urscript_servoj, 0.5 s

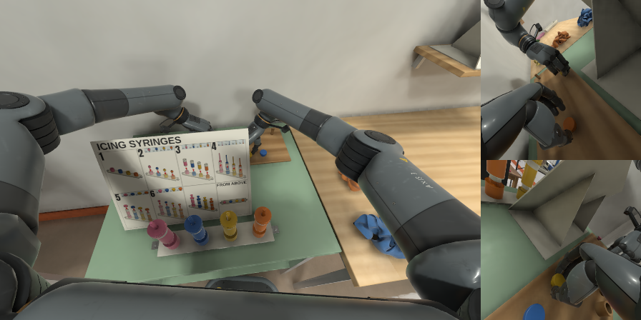R joints 70 21 -66 49 111 -78 -87, 604 -5 37, 0 0 -100, -50 87 0, 22, tips 17 26 123, 25 65 124, 6 64 124, -13 40 64. L joints 77 55 -92 74 135 -48 -68, 632 184 59, 0 0 -100, -18 98 0, 39, tips 17 -19 124, 26 -74 125, 6 -74 124, -13 -40 67. Torso joints 657. Base. Camera 126 4 605, 61 3 -79, 5 -100 0
servoj([1.2161, 0.3677, -1.1461, 0.8581, 1.9308, -1.3558, -1.5266]) # right
rq_move(197) # right
set_thumb([0.017, 0.026, 0.123]) # right
set_index([0.025, 0.065, 0.124]) # right
set_middle([0.006, 0.064, 0.124]) # right
set_ring([-0.013, 0.040, 0.064]) # right
servoj([1.3516, 0.9677, -1.6045, 1.2860, 2.3522, -0.8342, -1.1856]) # left
rq_move(152) # left
set_thumb([0.017, -0.019, 0.124]) # left
set_index([0.026, -0.074, 0.125]) # left
set_middle([0.006, -0.074, 0.124]) # left
set_ring([-0.013, -0.040, 0.067]) # left
set_torso([0.657])
set_base([0.000, 0.000, 0.0000])

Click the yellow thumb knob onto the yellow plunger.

servoj([1.3005, 0.5226, -1.1073, 1.0976, 1.9869, -1.4206, -1.3610]) # right
rq_move(238) # right
set_thumb([0.018, 0.040, 0.120]) # right
set_index([0.024, 0.058, 0.122]) # right
set_middle([0.006, 0.057, 0.122]) # right
set_ring([-0.013, 0.040, 0.059]) # right
servoj([1.3476, 0.9666, -1.6027, 1.2833, 2.3500, -0.8316, -1.1903]) # left
rq_move(151) # left
set_base([0.000, 0.000, 0.0004])
